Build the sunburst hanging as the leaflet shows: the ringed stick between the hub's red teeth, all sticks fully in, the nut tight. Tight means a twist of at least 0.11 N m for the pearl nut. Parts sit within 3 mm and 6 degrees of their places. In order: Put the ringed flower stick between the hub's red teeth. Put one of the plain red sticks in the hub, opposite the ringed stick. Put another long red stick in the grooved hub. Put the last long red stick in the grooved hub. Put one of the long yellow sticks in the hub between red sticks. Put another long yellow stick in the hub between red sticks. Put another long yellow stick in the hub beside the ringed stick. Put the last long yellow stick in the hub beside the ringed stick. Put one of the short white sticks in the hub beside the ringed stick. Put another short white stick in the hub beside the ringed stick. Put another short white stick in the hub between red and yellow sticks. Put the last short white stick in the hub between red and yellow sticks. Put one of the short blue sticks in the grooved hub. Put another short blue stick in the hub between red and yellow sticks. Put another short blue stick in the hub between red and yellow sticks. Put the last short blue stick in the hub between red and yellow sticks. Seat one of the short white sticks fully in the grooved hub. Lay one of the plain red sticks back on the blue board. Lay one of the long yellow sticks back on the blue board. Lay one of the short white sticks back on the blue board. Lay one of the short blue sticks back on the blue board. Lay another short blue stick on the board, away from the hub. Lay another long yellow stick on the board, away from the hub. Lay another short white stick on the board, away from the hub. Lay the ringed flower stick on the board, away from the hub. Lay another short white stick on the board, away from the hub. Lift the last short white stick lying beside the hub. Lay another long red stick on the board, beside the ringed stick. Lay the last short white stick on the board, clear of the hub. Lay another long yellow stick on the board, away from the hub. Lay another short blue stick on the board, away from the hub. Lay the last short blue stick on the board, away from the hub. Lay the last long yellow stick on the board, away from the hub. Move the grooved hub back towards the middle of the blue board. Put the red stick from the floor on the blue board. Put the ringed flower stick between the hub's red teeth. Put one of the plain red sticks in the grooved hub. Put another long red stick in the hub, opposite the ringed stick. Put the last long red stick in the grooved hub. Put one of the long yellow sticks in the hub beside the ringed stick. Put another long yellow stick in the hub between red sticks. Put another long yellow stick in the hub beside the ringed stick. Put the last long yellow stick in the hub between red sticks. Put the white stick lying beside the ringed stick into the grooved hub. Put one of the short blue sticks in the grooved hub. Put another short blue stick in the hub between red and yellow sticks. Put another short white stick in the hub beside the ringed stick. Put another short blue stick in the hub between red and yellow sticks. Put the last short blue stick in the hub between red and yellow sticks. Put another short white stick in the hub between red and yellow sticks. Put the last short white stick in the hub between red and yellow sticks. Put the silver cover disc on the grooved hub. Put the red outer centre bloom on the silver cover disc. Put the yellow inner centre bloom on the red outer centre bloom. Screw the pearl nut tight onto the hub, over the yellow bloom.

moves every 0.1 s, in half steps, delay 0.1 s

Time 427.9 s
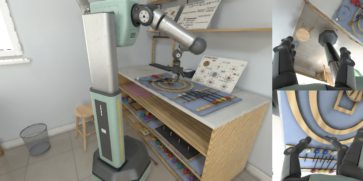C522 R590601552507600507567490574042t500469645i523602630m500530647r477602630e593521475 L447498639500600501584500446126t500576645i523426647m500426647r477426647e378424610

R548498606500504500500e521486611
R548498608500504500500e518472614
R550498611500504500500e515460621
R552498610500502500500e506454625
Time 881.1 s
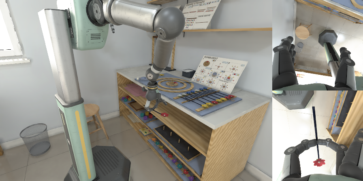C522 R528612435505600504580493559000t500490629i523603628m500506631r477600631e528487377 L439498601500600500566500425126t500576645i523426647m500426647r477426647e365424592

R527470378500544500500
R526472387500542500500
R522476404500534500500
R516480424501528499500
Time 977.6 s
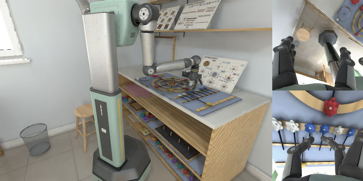C522 R617609514509599507578488562017t500481645i523603629m500516647r477602630e522564498 L445498640500600500585500447126t500576645i523426647m500426647r477426647e377424610

R505512390498530501500
R503516411498524501500
R502514436499518498500
R501512462499510498500
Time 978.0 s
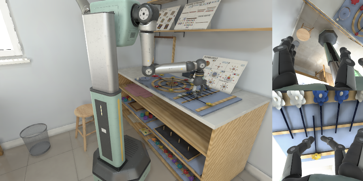C522 R618613495510599505588488546017t500481645i523603629m500516647r477603629e522564497 L445498640500600500585500447126t500576645i523426647m500426647r477426647e377424610

R500508482498504501500
R501502493498502501500
hold
hold
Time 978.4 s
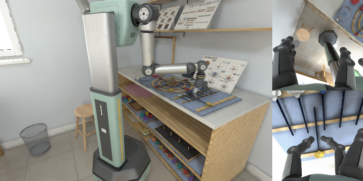C522 R618614493510599504589489544017t500481645i523603629m500516647r477603629e522564496 L445498640500600500585500447126t500576645i523426647m500426647r477426647e377424610

hold
R499512498t500503500m500495499
R499526498t500505500m500494499
R499528498m500494500
R499522498t500505500m500495500
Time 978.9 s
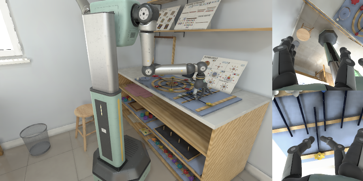C522 R618617493510599504589489544011t500484645i523603629m500512646r477603629e522564496 L445498640500600500585500447126t500576645i523426647m500426647r477426647e377424610

Rt500505500m500495500
R497502499t500505500m500495500
Rt500505500m500495500
R500502500t500501499m500496498r500499501
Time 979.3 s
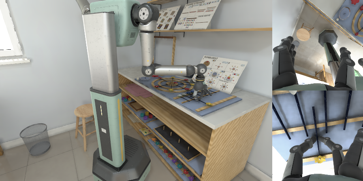C522 R618619493510599504589489544002t500489645i523603629m500509647r477603629e522564496 L445498640500600500585500447126t500576645i523426647m500426647r477426647e377424610

Rt500504498i500497503m500491495r500497503
Rt500505497i500494505m500490494r500494505
Rt500506497i500494505m500490495r500494505
Ri500494505m500491496r500494505
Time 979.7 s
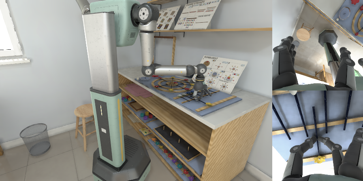C522 R618619493510599504589489544000t500489644i523597634m500507646r477597633e522564496 L445498640500600500585500447126t500576645i523426647m500426647r477426647e377424610

Rt500506498i500494505r500494505
Ri500494505r500493505
R499498498i500494505r500493505
R499490498r500493504
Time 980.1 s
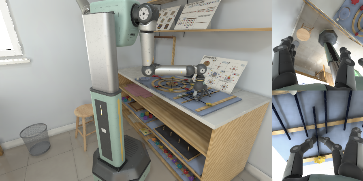C522 R618619493510599504589489544000t500489644i523592638m500507646r477591638e522564496 L445498640500600500585500447126t500576645i523426647m500426647r477426647e377424610

R499480498i500497502r500493504
R499468498
R499460503502502499500r500494503
R493460513502508499500
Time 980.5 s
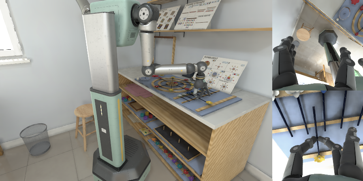C522 R618613493511599504589489544000t500489645i523587641m500507646r477584642e522564496 L445498640500600500585500447126t500576645i523426647m500426647r477426647e377424610

R486464525500518500500r500495502
R477474543498530501500r500496502
R468484561500542500500
R457492580502554499500
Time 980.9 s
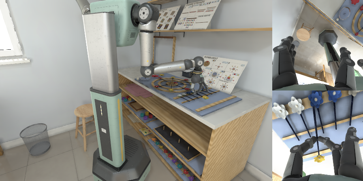C522 R612607505512599501598488518000t500489645i523587641m500507646r477579645e518564490 L445498640500600500585500447126t500576645i523426647m500426647r477426647e377424610

R450498597502564499500e502494428
R444500606500570500500e530492425
R441502610500574500500e553490445
R441502610502574499500e569492472
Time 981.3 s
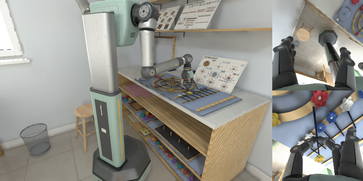C522 R599607528511599494593487466000t500489645i523587641m500507646r477578645e523562475 L445498640500600500585500447126t500576645i523426647m500426647r477426647e377424610

R440500613503574501500
R440498613503576501500
R442498612502576499500
R443498614502576499500
